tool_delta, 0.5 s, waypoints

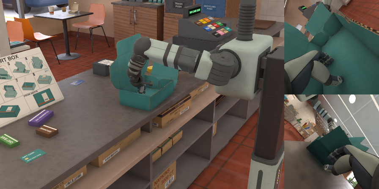R 139 675 1803, -43 68 -60, -40 -73 -55, 18, tips 13 24 105, 18 55 106, 3 55 105, -11 55 102. L -13 700 1598, -1 100 1, -23 1 -97, 50, tips 13 -7 104, 17 -70 105, 4 -70 105, -10 -71 102. Base. Camera 1654, -1 39 92, 100 2 0

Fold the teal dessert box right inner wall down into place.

R503540522483500500511t500495500i500505500m501506500r500504500 L501503511500500500499t500499500i500500500m500500500r500499500 B500500500
